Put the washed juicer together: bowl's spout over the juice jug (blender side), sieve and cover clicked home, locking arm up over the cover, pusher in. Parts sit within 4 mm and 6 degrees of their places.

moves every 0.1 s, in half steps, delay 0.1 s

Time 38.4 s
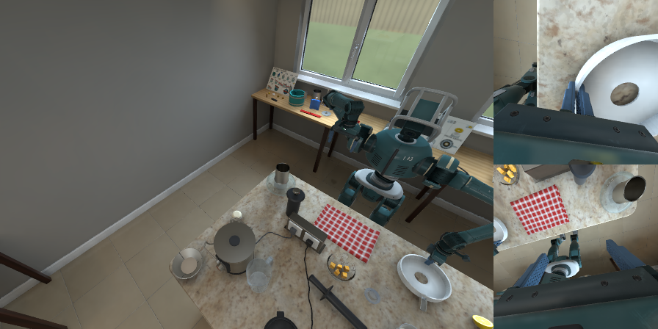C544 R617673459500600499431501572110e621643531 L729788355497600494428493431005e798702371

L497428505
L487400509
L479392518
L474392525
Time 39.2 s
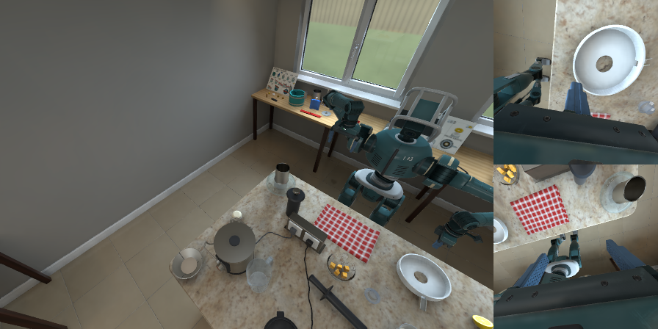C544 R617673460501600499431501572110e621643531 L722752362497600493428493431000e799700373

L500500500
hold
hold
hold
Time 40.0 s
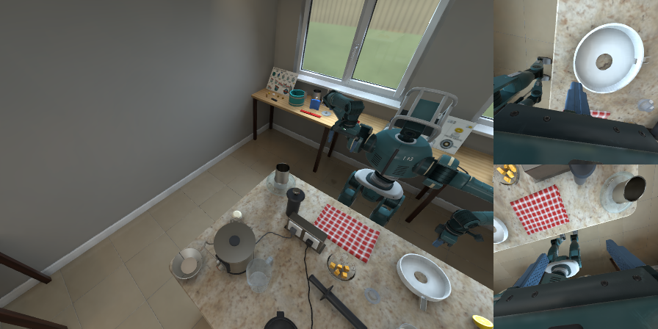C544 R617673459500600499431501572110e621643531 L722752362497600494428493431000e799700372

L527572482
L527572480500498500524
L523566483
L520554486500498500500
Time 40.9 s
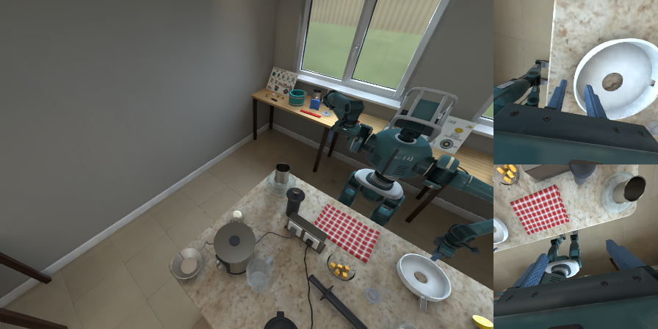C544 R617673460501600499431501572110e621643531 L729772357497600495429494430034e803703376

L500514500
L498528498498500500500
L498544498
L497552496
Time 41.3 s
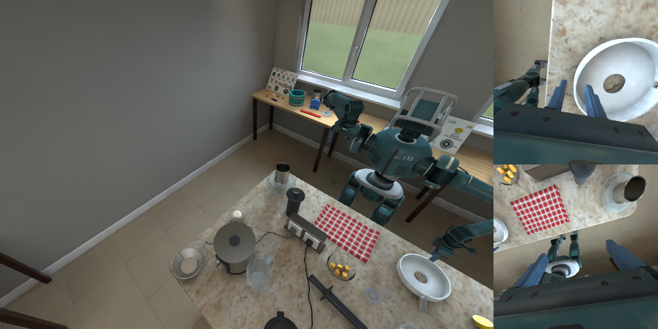C544 R617673459500600499431501572110e621643531 L729778357497600494429493429034e802703375

L499552496
L499546496
L500532498
L500520500
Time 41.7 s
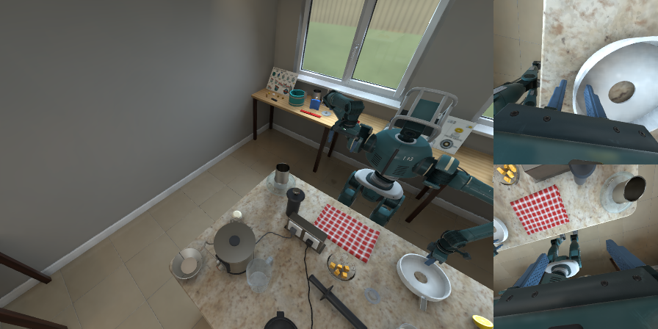C544 R617673459500600499431501572110e621643531 L729787356497600494429493429034e799702372

L500510500
hold
hold
L500500500500500500466
hold
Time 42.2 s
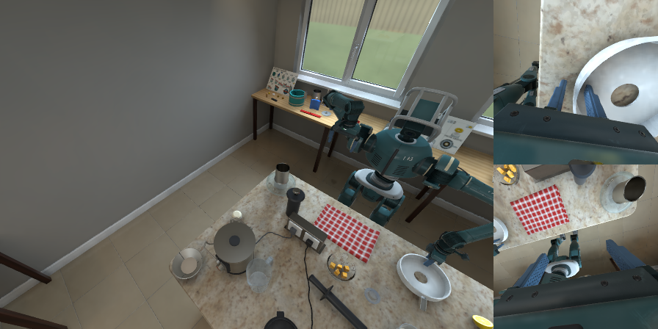C544 R617673459500600499431501572110e621643531 L729788356497600494429493430034e798702372

hold
hold
hold
hold
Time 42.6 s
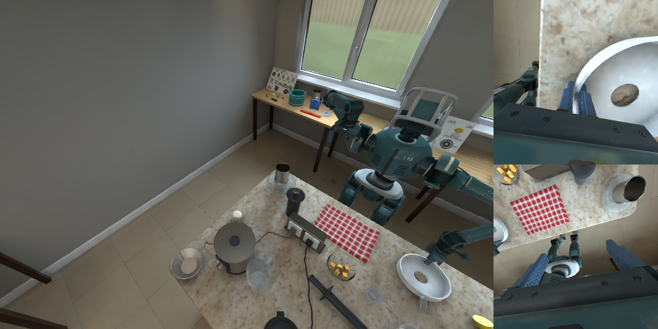C544 R617673459500600499431501572110e621643531 L729788356497600494429493430005e798702372

hold
hold
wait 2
L498464500
L495428503
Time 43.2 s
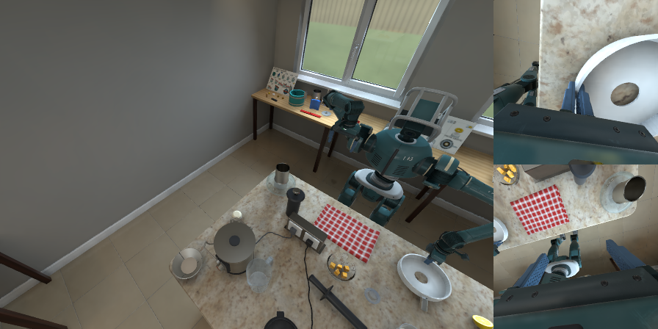C544 R617673459500600499431501572110e621643531 L729788357497600494429494430005e799702372

L485400509
L479392518
L473388526
L471390528
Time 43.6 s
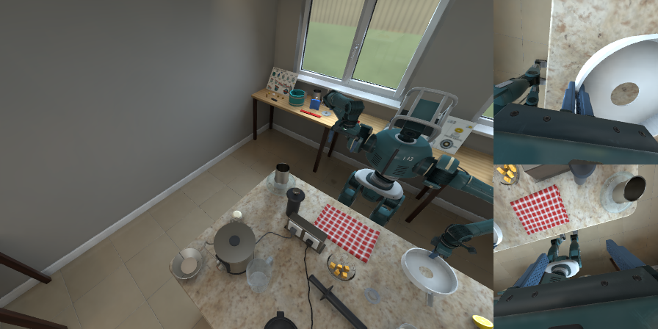C544 R617673459500600499431501572110e621643531 L726768359497600494429494429005e801701374

L471392528
L471390528
L471390528498500502500
L471392528
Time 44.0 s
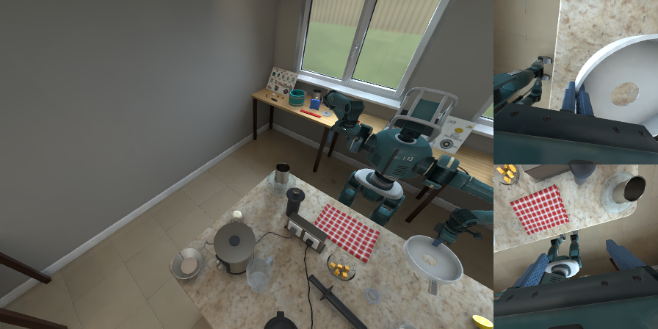C544 R617673459500600499431501572110e621643531 L721745365497600494429494430005e796698370

L471392528
L471392526
L473402526
L476418521e465456487
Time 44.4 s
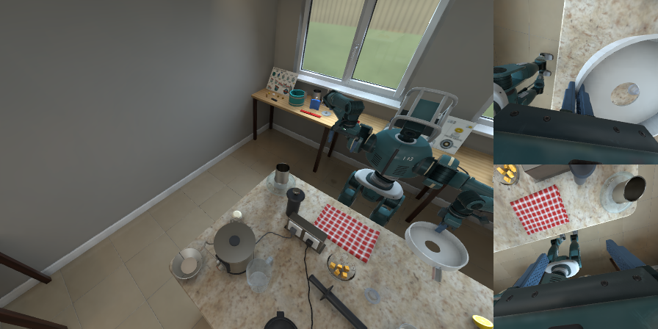C544 R617673459500600499431501572110e621643531 L715723371497600494429494429005e787690365

L486450513
L495480505
hold
hold
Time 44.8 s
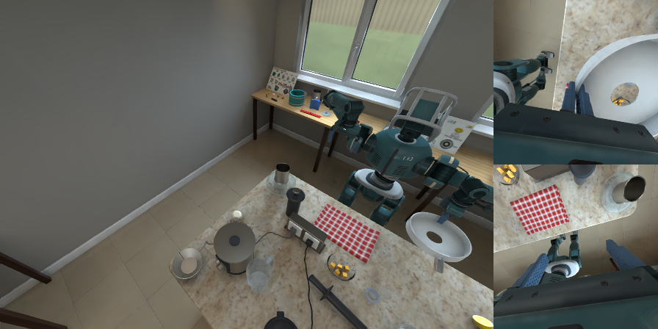C544 R617673459500600499431501572110e621643531 L713715373497600494429494429005e784686364

hold
hold
L500498500498500502500 B500499498
B500496491
B501492482
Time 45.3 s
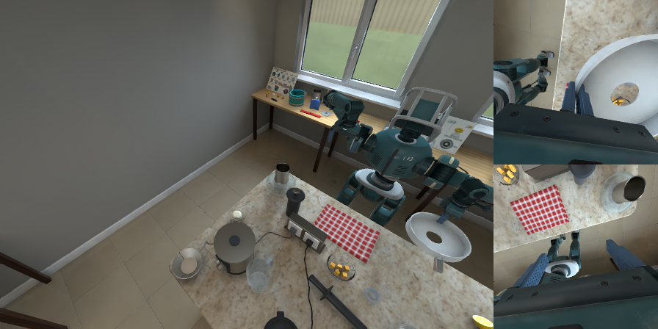C544 R617673460500600499432501573110e621643532 L712715374497600494429493430005e783686364

B502487471
B502483461
B502479452
B502476444
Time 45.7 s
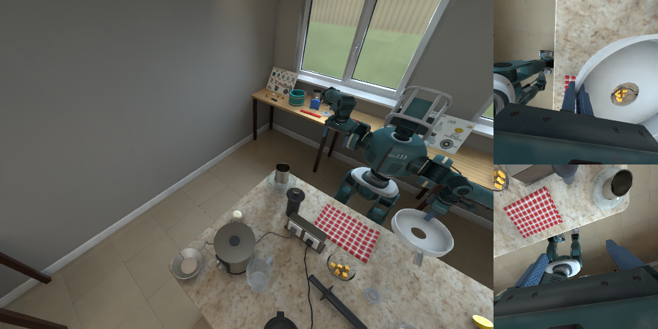C544 R610673476500600499440501580110e622643546 L695715379496600494422493438005e765686362

B502472437
L498498500 B502469431
B502467425
B502466421
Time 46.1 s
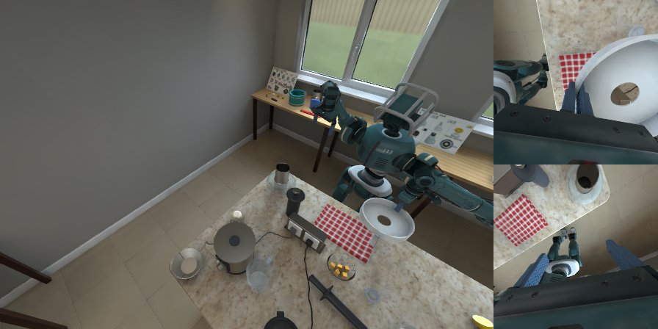C544 R602673506500600499457501590110e627643573 L666715395495600495411494454005e732686364

B502464418
B502463416
B502463415
B502463416
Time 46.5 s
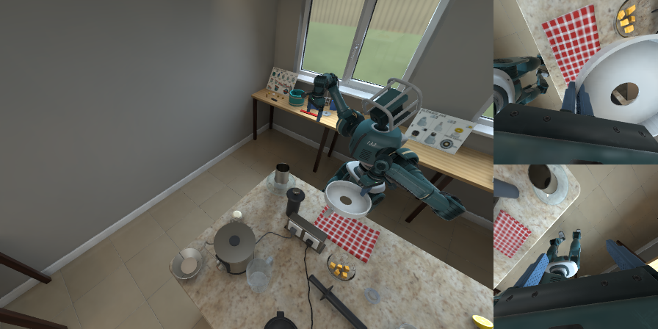C544 R600673545500600499480501598110e641643603 L636715421494600496403494477005e692686376

B502464418
B502465421
B502467426
B502470431
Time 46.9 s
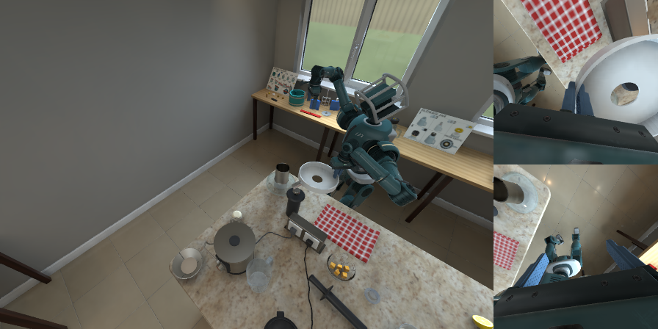C544 R607673581500600499503501600110e661643628 L614715452494600498400494500005e658686395

B502473438
B501476445
B501480454
B502484462
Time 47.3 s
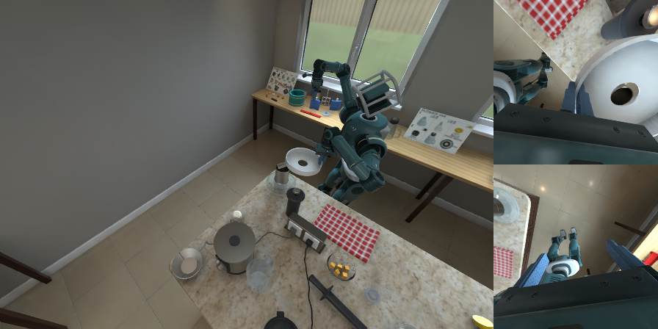C544 R618673605500600499519501598110e678643643 L603715477493600499402494516005e637686413

B502488472
B501492482
B500496492
B502498499
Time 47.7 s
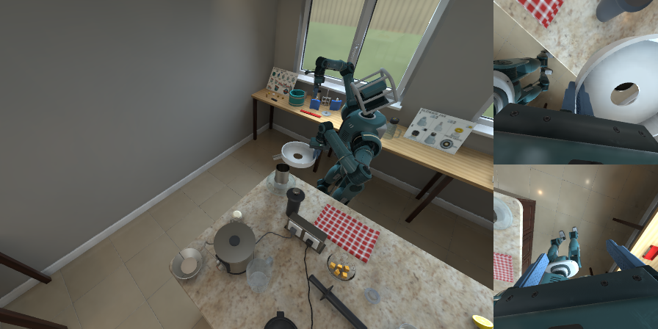C544 R622673613500600499525501597110e685643648 L600715486493600499403493522005e631686421

B505497503
B509493505
B513490507
B517487509
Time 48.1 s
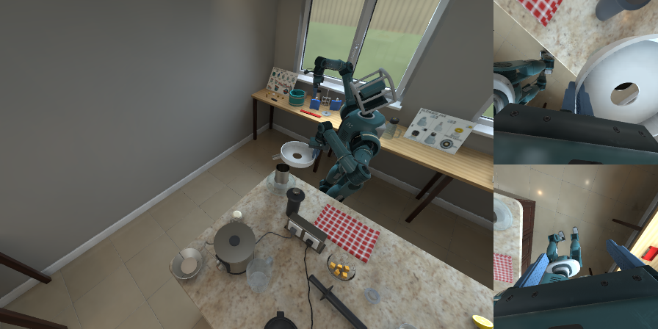C544 R619673615500600499523501597110e681643650 L598715488493600499402493521005e630686423

B521484511
B524481513
B528479515
B531477516
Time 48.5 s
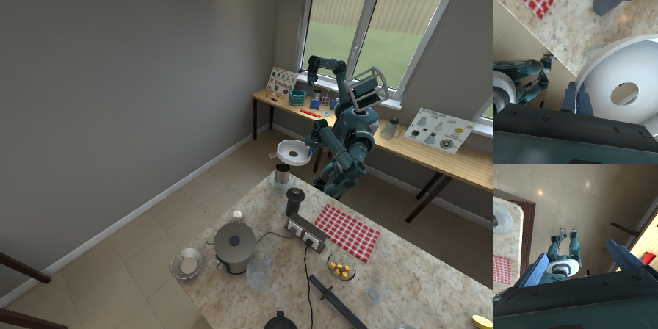C544 R608673621500600499520501598110e669643659 L592715494493600499402493517005e626686430

B534474518
B537472520
B541470522
B543468523
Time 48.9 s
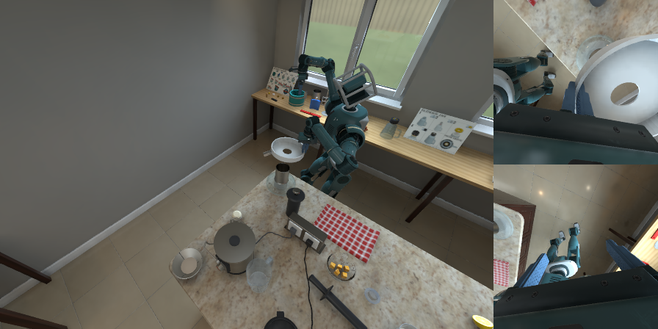C544 R591673631500600499514501599110e650643672 L583715502493600499401493512005e620686441

B545467524
B547465525
B550464526
B551462527
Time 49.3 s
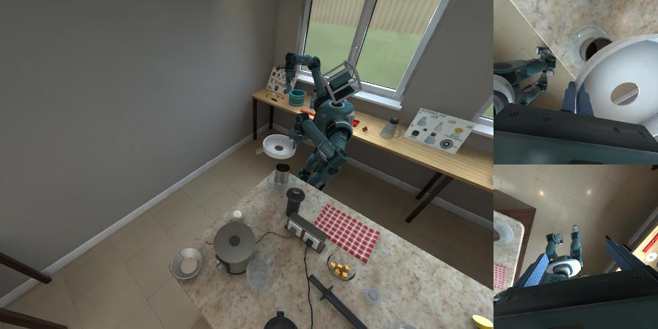C544 R569673642500600499507501600110e624643687 L570715513493600498400493504005e612686454

B553462528
B554461529
B554461529
B554460529
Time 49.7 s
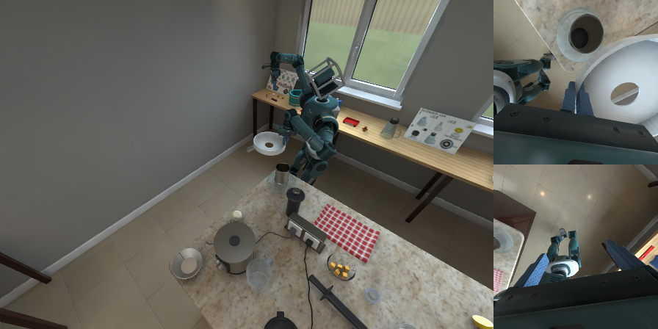C544 R543673652500600499499501600110e594643701 L554715523493600498400493496005e601686468

B554460529
B555460529
B554460529
B554461528
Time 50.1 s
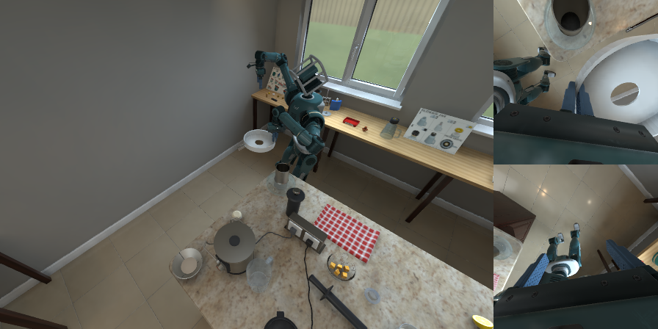C544 R515673660500600499490501600110e562643714 L538715533494600497401493488005e589686482

B553461528
B551462527
B549464527
B547466525
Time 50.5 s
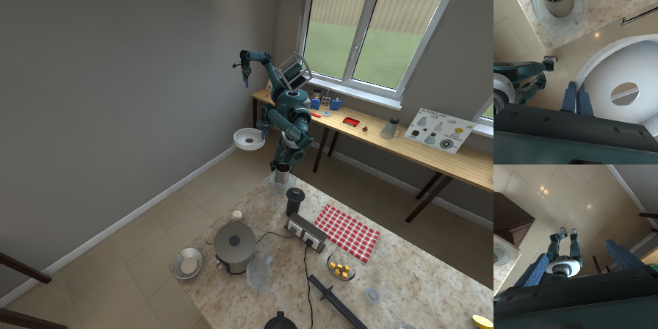C544 R489673665500600499482501598110e531643723 L521715541494600496402493480005e576686494

B546467524
B543468523
B540470522
B537472520
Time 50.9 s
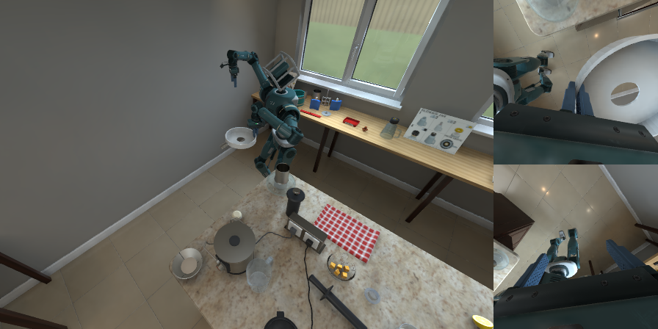C544 R466673668500600499476501597110e504643728 L507715546494600496404493473005e565686503

B535474518
B531476517
B528479515
B524482513
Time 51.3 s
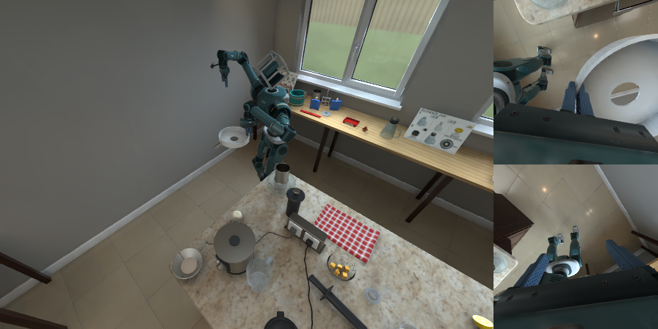C544 R449673669500600499471501596110e484643731 L496715549495600496405493469005e556686509

B521485511
B516488509
B513490507
B509493505
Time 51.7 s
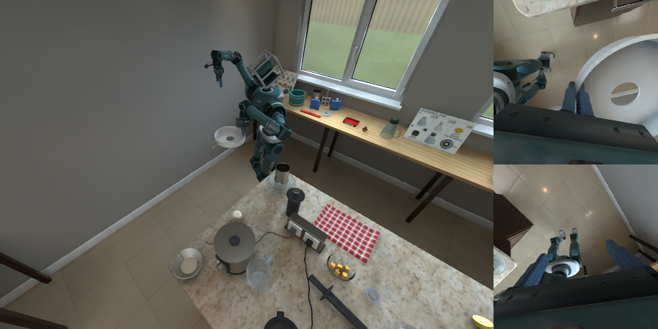C544 R440673669500600499468501595110e473643733 L490715551495600496406493466005e551686512

B505496503
B503499502
B506499504
B514499509
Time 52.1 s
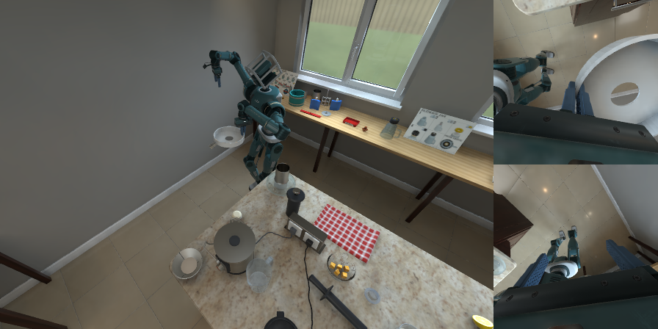C544 R438672669500600499467501595110e470643732 L489715551494600496407493465005e550686513

B524498515
B533498521
B540497527
B547497531
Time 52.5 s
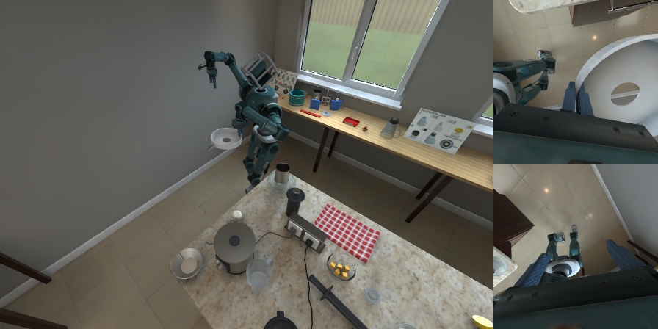C544 R424673660500600499462501593110e454643725 L482715545495600495409493460005e546686510

B553497535
B559497539
B563497542
B567497545
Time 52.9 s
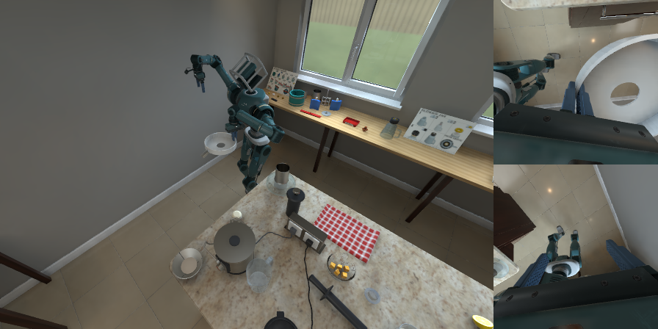C544 R401673640500600499452501588110e423643708 L471715532495600495414493450005e538686505

B570497547
B573497549
B574497549
B574496549
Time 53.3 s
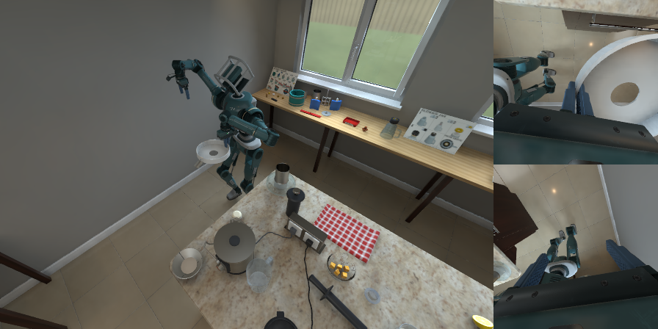C544 R375673611500600499440501580110e387643681 L459715514496600494421493438005e529686496

B573496548
B571497547
B569497546
B565497543
